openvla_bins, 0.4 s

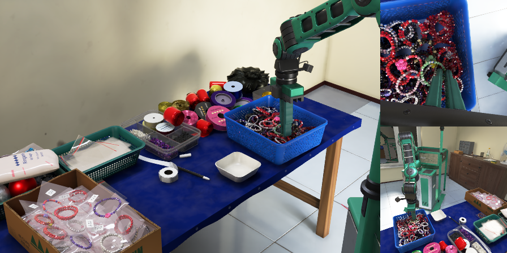R 306 14 1748, 6 92 39, 35 34 -87, 7. Camera 1509, -1 -87 -49

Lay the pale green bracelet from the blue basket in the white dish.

127 109 116 128 128 128 13
